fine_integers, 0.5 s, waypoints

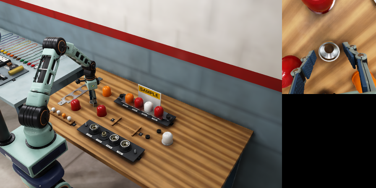R 541 160 32, 0 0 -100, 50 87 0, 72. Base. Camera -475 -1001 1190, 65 48 -59, 59 -81 -1
54108,16027,3193,-8069,-30310,-58,7169,0,0,0

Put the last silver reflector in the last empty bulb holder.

54107,16021,3139,-8065,-30315,-62,4665,-2,-7,0
